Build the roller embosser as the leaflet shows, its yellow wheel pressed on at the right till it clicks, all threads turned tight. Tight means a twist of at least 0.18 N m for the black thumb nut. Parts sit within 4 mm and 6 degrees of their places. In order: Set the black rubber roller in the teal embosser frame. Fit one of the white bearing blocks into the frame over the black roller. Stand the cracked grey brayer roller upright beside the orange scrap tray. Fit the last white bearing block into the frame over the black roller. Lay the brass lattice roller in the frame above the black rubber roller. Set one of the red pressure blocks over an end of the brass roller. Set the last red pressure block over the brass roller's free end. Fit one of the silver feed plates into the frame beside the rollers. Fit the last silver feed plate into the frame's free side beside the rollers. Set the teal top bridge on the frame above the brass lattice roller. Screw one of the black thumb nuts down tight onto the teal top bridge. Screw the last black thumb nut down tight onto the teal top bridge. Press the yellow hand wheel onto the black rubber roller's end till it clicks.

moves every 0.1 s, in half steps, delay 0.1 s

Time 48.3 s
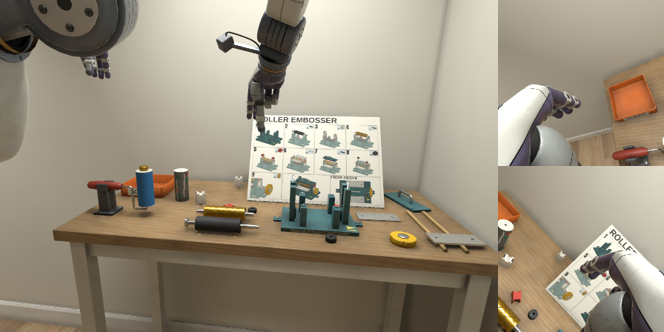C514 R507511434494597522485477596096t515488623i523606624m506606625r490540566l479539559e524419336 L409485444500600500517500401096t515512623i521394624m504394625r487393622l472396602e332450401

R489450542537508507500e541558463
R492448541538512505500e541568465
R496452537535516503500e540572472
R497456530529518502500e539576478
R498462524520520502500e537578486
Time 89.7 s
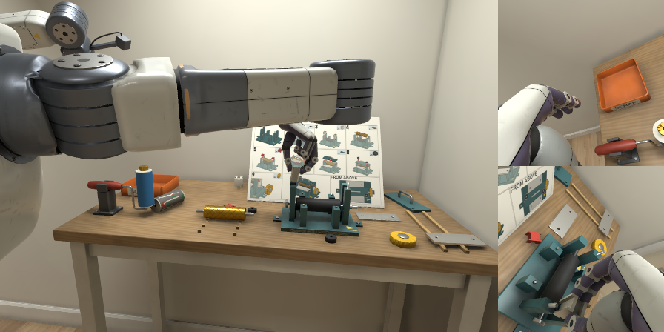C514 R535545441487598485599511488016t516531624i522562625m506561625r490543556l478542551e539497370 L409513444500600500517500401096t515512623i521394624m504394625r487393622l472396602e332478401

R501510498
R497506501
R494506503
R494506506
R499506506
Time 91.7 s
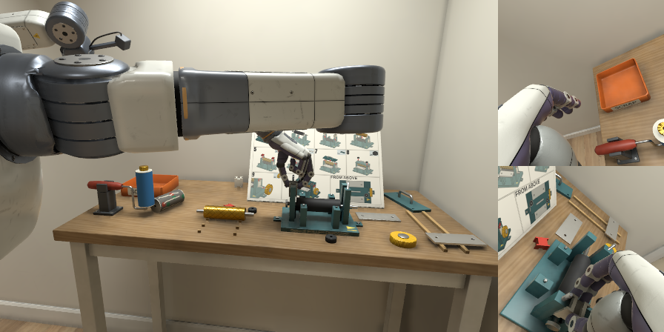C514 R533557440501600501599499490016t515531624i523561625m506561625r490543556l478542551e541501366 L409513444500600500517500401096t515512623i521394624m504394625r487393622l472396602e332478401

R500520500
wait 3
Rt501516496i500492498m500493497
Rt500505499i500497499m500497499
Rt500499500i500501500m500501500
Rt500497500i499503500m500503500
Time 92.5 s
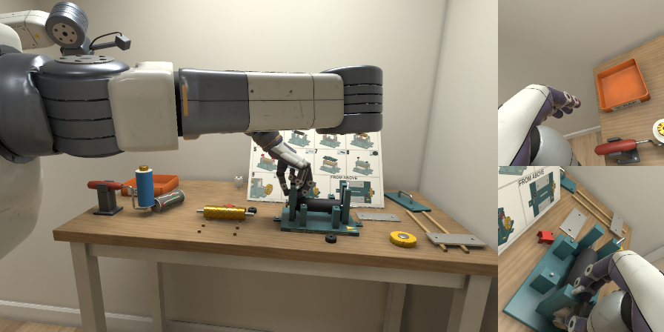C514 R533560440501600501599499490017t515530624i523562625m507562626r490543556l478542551e540501366 L409513444500600500517500401096t515512623i521394624m504394625r487393622l472396602e333478401

Rt500495500i499505500m500505500
Rt500484500i500517500m500518500r500500503l501498502
Rt500482500i501519500m500519500r500499504l500499503
Rt500487500r500498507l501498505
Rt500495500l500499503
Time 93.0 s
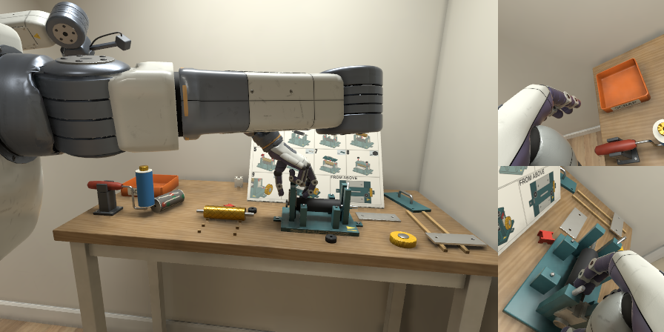C514 R533561440501600501599499490053t515513625i523580625m507581626r490542559l478541553e540501366 L409513444500600500517500401096t515512623i521394624m504394625r487393622l472396602e332478401

Rr500500503l501498503
Rr500500502l501499503
Rr500500502
hold
Rr500499501l500501501
R500496500r500499501
R500472500
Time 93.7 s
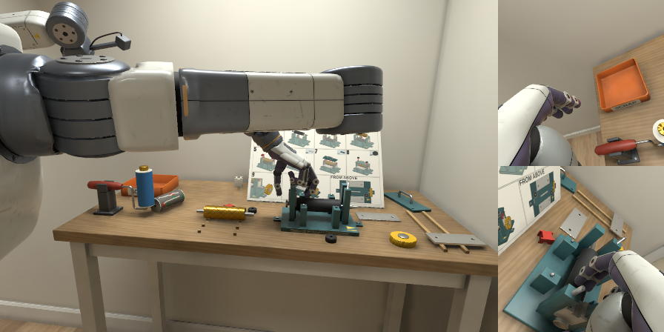C514 R533561440501600501600499490059t515510625i524583625m507584626r490540566l479539559e540501366 L409513444500600500517500401096t515512623i521394624m504394625r487393622l472396602e332478401

R495446502500496500500
R477426506501480498500
R459420509499464497500
R442438514500450496500
R433462519500442496500
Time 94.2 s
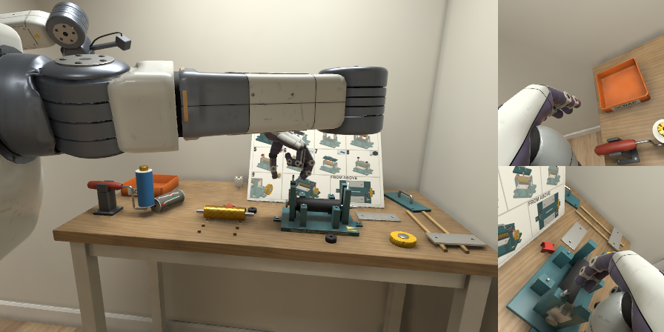C514 R529547441502600502600498504059t515510625i524583625m507584626r490540566l479539559e541500365 L409513444500600500517500401096t515512623i521394624m504394625r487393622l472396602e332478401

R428482520500438496500
R429492518502438496500
R429498518504438497500
R430504517504438497500
R429510518505438498500
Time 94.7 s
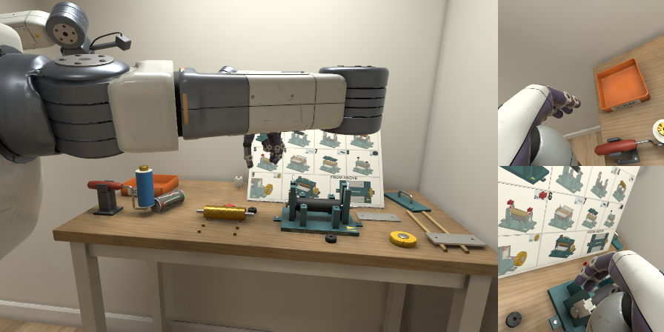C514 R510541446504600505583494555059t515510625i524583625m507584626r490540566l479539559e541499365 L409513444500600500517500401096t515512623i521394624m504394625r487393622l472396602e333478401

R429514518504438500500
R431518518504438500500
R431518518506438501500
R430522519506438501500
R429524518506438501500e498494504 Le500502500
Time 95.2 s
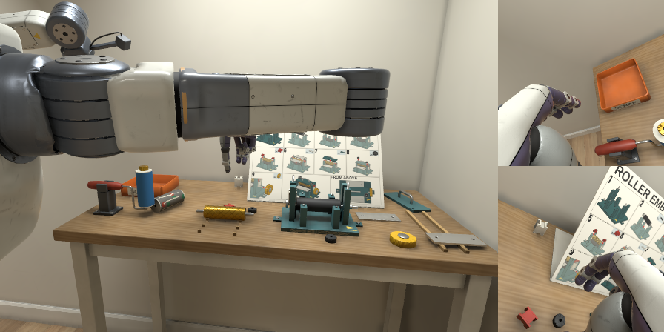C514 R490545451501599511535489593059t515510625i524583625m507584626r490540566l479539559e541501365 L409513444500600500517500401096t515512623i521394624m504394625r487393622l472396602e333478401

R429526518504438502500
R430524519505438503500
R431528518505438503500
R431528518506438501500
R432528520506438501500
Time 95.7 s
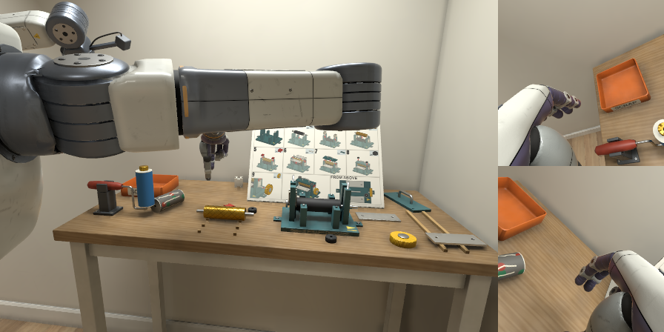C514 R471551456494599514480485597059t515510625i524583625m507584626r490540566l479539559e539499370 L409513444500600500517500401096t515512623i521394624m504394625r487393622l472396602e333478402

R431528522505438503500
R430528521504438502500e476486553
R430528519504438502500e469486561
R434528521506440501500e462492566 L500500500
R437528520506444501500
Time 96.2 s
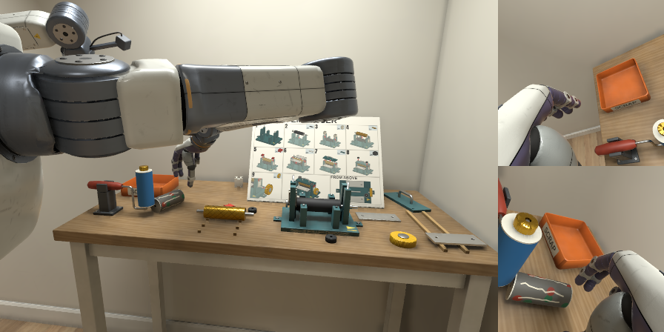C514 R452559461486598512431482570059t515510625i524583625m507584626r490540566l479539559e532496384 L409513444500600500517500401096t515512623i521394624m504394625r487393622l472396602e333478402

R453530516504458502500
R470532509502472501500
R486522504502486501500
hold
hold
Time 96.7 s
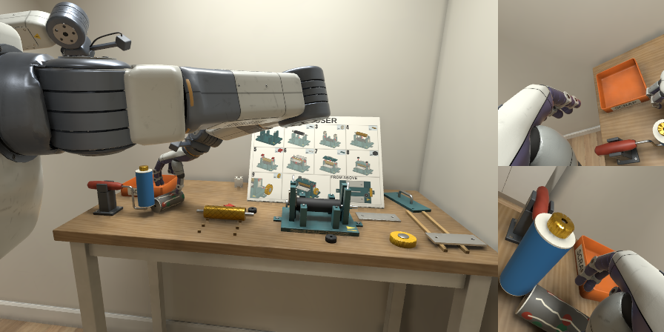C514 R443565464482598510415480548059t515510625i524583625m507584626r490540566l479539559e527500392 L409513444500600500517500401096t515512623i521394624m504394625r487393622l472396602e333478402

hold
R500500500
R500508500
R502522501500502500500
R502530501
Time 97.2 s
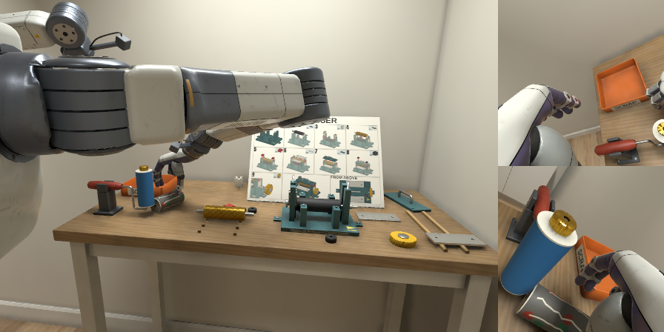C514 R443566464482598510415479548059t515510625i524583625m507584626r490540566l479539559e527500392 L409513444500600500517500401096t515512623i521394624m504394625r487393622l472396602e333478402

R502532501500502500500
R502530501
R500528500
R500520500
hold
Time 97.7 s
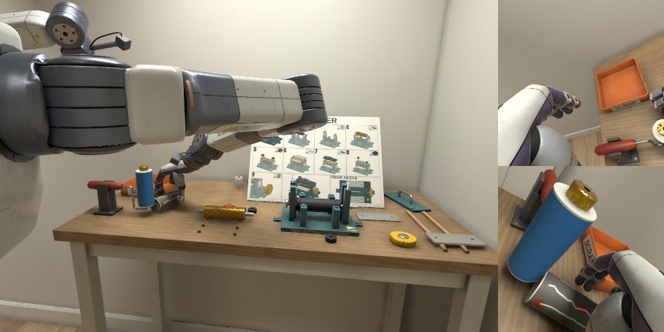C514 R443574464482598510415479549059t515510625i524583625m507584626r490540566l479539559e526504393 L409513444500600500517500401096t515512623i521394624m504394625r487393622l472396602e333478402

hold
hold
Rt500505500i500495500m500495500
hold
Ri500495500m500494500
Rt500504500i500495500m500494500
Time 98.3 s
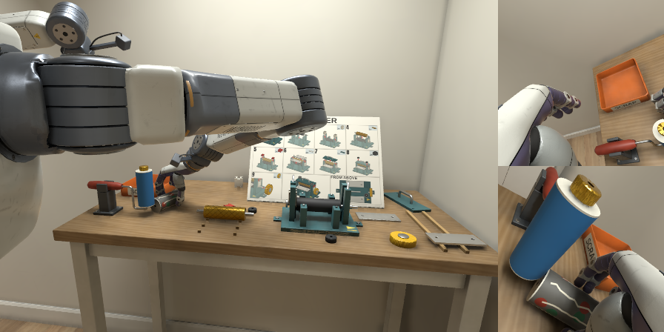C514 R443575464482598510415479549050t515514625i524579625m507579626r490540566l479539559e526504393 L409513444500600500517500401096t515512623i521394624m504394625r487393622l472396602e333478402

Rt500504500i500495500m500494500
Rt500504500i500495500m500494500
Rt500504500i500495500m500500499
Rt500500499i500499500
Rt501509498i500497499m499495498r500500499
Rt501517497i499493499m499490498r500500497l500500497
